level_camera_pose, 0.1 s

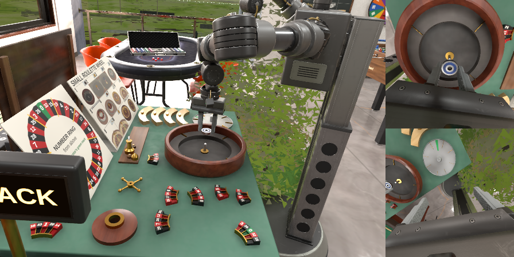R 235 235 1195, 0 100 0, 37 0 93, 110. L 79 442 888, 0 100 0, -96 0 29, 36. Base. Camera 557, 3 45 89, 100 -6 0
R559559549500600500537500593110 L520610472500600500404500529036 B500500500

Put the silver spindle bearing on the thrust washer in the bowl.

L520616472500600500404500529000
